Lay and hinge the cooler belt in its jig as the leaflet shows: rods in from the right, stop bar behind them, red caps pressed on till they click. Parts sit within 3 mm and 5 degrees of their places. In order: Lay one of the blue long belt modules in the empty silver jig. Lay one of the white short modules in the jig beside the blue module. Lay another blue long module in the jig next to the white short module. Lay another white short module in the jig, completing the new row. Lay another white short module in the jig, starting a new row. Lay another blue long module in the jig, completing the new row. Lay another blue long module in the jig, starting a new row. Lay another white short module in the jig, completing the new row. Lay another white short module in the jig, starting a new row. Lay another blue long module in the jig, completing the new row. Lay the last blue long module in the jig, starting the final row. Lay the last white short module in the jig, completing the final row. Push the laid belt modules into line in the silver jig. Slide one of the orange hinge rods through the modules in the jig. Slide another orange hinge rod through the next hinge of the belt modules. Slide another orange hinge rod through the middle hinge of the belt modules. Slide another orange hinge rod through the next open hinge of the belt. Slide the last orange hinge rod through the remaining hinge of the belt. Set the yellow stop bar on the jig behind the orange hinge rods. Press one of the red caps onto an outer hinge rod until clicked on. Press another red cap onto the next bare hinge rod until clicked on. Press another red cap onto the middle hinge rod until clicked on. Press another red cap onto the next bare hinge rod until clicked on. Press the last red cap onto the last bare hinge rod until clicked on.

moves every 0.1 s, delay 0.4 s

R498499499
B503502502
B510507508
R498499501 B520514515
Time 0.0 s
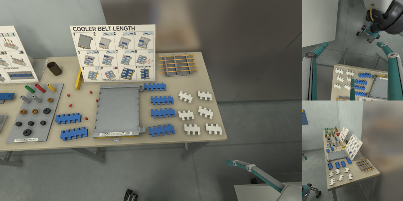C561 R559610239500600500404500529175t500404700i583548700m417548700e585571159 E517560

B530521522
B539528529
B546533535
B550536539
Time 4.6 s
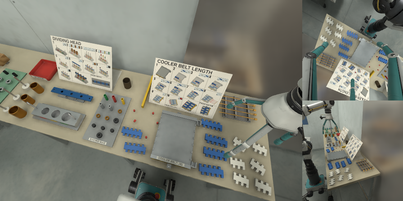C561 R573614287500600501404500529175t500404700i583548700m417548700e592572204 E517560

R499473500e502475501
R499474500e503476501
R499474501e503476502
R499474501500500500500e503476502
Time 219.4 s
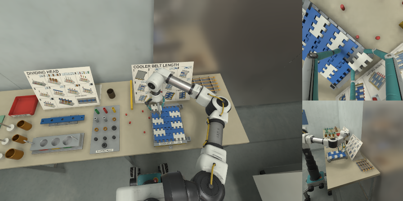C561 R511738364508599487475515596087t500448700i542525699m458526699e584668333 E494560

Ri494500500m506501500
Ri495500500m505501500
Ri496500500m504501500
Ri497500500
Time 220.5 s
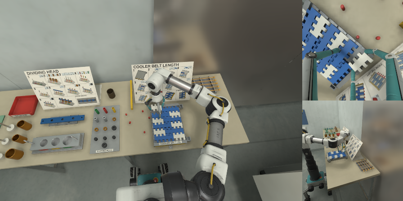C561 R511738364508599487475515596092t500445699i543527699m457527699e584668333 E494560

Ri504500500
Rm498499500
hold
hold
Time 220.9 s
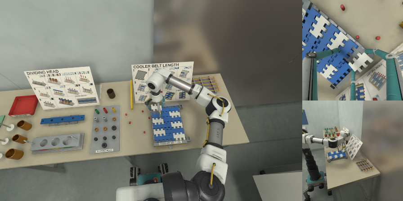C561 R510738364508599487475515596095t500445699i545528699m455528700e584668333 E494560

R499495499m499500500
R499491499
R499488499
R499488499t500503500i498498500m502499500
R499488503499501500500t500509500i493496500m507496500
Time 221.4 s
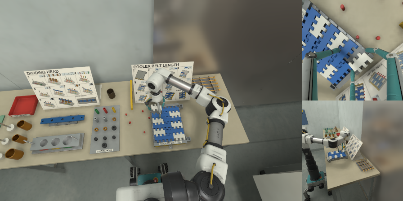C561 R510738364508599487475515596098t500445699i548528699m453527700e584668333 E494560

R498489508497503500500t500512500i490494500m510494500
R496492514495505500500t500512500i489494500m510494500
R494496519494506501500t500512500i490494500m511494500
R494498521493507501500t500512500i490494500m511494500
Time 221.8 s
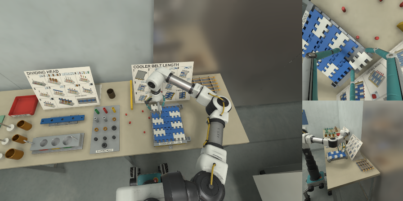C561 R510735364508599487475515596092t500448699i545526699m454526700e584666333 E494560

R494499522493508501500t500501500i499499500m502499499
R495499522492508500500t500505499i493496499m507496498
R494501521493507500500t500502500i498499500m503499500
R496504516495505500500t500504500i496498500m504498500
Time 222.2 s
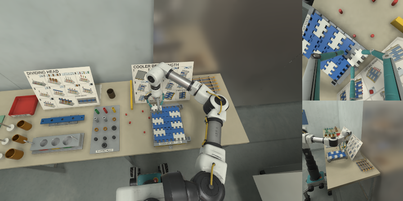C561 R509733369506598480481521596060t500465699i532519699m468518700e579666335 E494560

R497508509497504500500
R498510503t500505499i492496499m507496499
R499509500t500500501i499500500m500499500
R499506499t500504499i495497499m505497499
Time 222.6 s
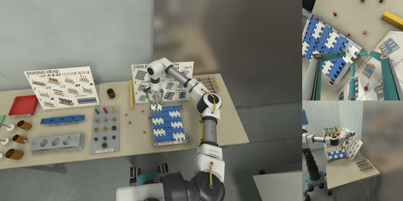C561 R507733376504595470489530595051t500468699i528516699m473516699e571667337 E494560

Rt500499501i502501501m497501501
hold
hold
Rm499501500
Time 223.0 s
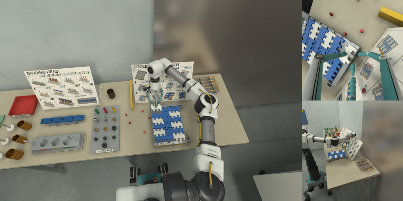C561 R507737377503595469491531595044t500470699i524514699m476514699e570668337 E494560

R499498497
R500498495
R500499493
R500499493500499500500
R499500493
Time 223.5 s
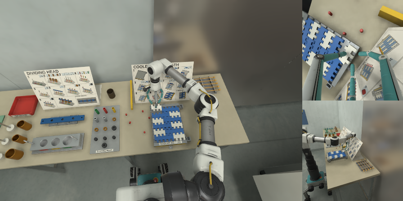C561 R507737377503595469491531595047t500470700i525515700m474515699e570668337 E494560

R499500493500498500500
R499500493
R500500493500500500500
R499500494
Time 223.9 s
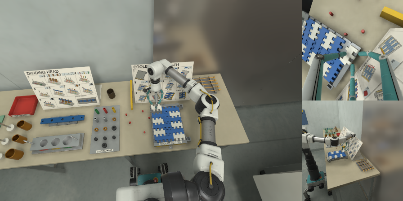C561 R507737375503595470490531595047t500470700i525515700m474515699e571669337 E494560

R499500495500502500500
R499500495
R499500494
R500500492
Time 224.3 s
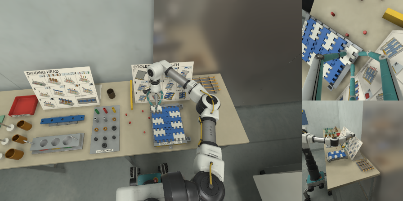C561 R508737373503595469489531595047t500470700i525515700m474515699e572669337 E494560

R500500492
R500500492i501500500m500499500
R500501492
R499501492i501497500m500496500
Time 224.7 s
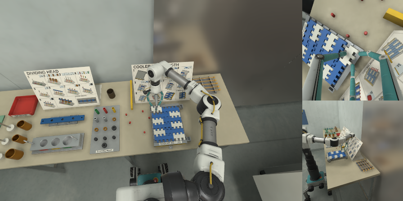C561 R507738372503595469490531595047t500470700i525515700m474516699e573670336 E494560

R499499499500500500500
Ri501494500m500493500
Rm500492500
Ri501495500
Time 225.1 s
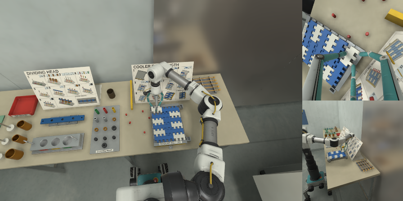C561 R508738370503595470491530595050t500470700i525519700m474519699e575670336 E494560

Ri501495500m500493500
hold
hold
R499500498499500499500
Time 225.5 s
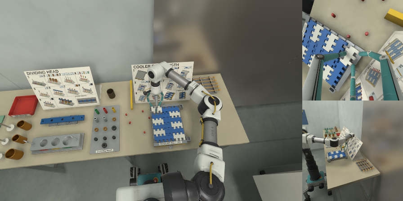C561 R508738371503595470491530595048t500470700i526516700m474516700e575670336 E494560

R499500499i501495500m501493500
R498500500i501495499
R498499500
R499499499m500494499
R499499499m500495499
Ri501499500
Rm500497499
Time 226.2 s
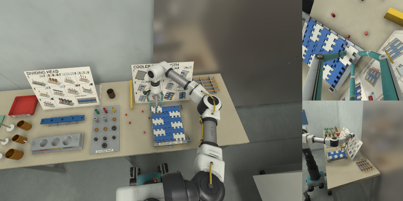C561 R508738372503595470491531595046t500470700i526513699m474514700e573670336 E494560

hold
Ri501500501m500498500
Ri501501501
Rm501499500
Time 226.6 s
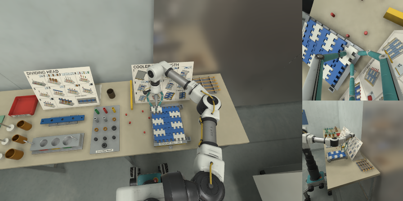C561 R507738372503595469491531595046t500470700i526512699m474513699e573670336 E494560

Ri500501500m501499500
Ri500501500
R499499497499500500500m501499500
Ri500501500
R498499496
R498500496499500500500
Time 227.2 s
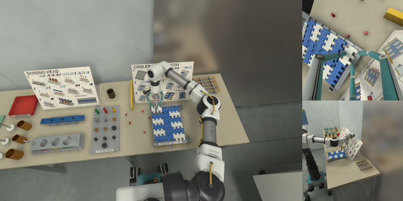C561 R507738372503595469491531595047t500470700i526514700m474514699e573670336 E494560

R498500495
R500500496i500499500
R501500496
R502500495
R501500494i500498500
R500500493
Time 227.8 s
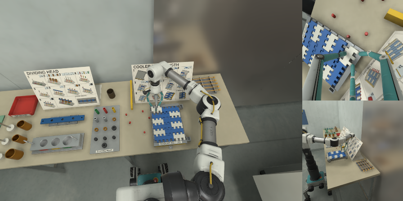C561 R507738371503595468491532594048t500470700i526516700m473516700e573670336 E494560

R499499498500500500500i499496500m501494500
R499499499
Ri499494500m501492500
Rm501492499
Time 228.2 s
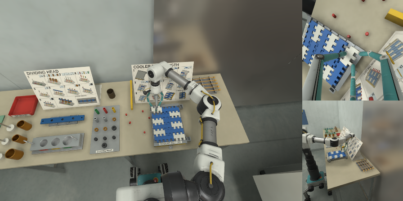C561 R508738371503595468491532594049t500470700i526518700m474518700e574670336 E494560

Ri500495500
Ri500495499
Rm501493499
R500499498i499495499
